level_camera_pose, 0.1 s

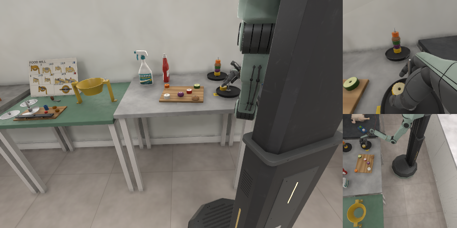R 345 550 1236, -60 76 25, 38 0 92, 40, tips 20 16 148, 20 96 150, 8 53 89, -13 48 80. Base. Camera 620, -4 54 84, 100 7 0
R586637559440576525538500592040t500500500i500500500m500500500r500500500 B500500500

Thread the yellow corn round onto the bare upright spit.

R587641559440576525538500592037t500503500i500498500
